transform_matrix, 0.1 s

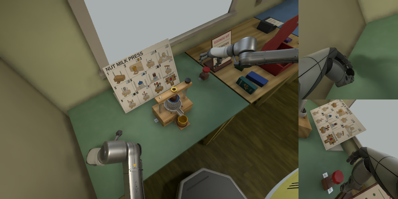R 713 -309 128, 28 -3 -96, 75 63 20, 76, tips 11 5 134, 26 97 136, 7 97 136, -11 43 71. L 502 476 72, 0 1 -100, -52 -85 -1, 21, tips 15 -30 134, 26 -66 135, 6 -67 136, -11 -47 60. Base. Camera 238 307 789, 53 -20 -83, -46 -89 -7
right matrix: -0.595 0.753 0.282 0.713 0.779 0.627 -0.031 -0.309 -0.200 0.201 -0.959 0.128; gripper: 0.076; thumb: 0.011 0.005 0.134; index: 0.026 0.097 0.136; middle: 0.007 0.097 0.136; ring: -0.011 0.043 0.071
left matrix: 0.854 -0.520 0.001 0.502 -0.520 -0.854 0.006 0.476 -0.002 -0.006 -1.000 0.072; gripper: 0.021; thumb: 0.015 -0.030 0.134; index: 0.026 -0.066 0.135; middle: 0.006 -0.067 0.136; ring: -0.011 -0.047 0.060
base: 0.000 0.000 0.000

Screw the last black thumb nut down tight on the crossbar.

right matrix: -0.595 0.753 0.282 0.713 0.779 0.626 -0.030 -0.309 -0.199 0.202 -0.959 0.127
left matrix: 0.811 -0.585 -0.002 0.514 -0.585 -0.811 -0.002 0.431 0.000 0.003 -1.000 0.103; gripper: 0.006; thumb: 0.017 -0.053 0.126; index: 0.024 -0.056 0.132; middle: 0.006 -0.054 0.131
